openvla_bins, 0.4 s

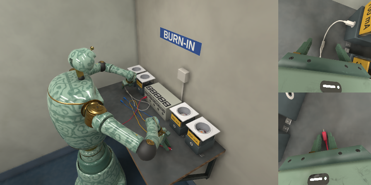R 189 357 1091, 52 80 30, -46 56 -69, 22. L -116 -59 1593, -24 40 89, 86 -34 38, 80. Base. Camera 960, -5 -81 -59

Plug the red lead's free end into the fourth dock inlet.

128 129 128 128 128 128 53 128 128 128 128 128 128 185 128 128 128
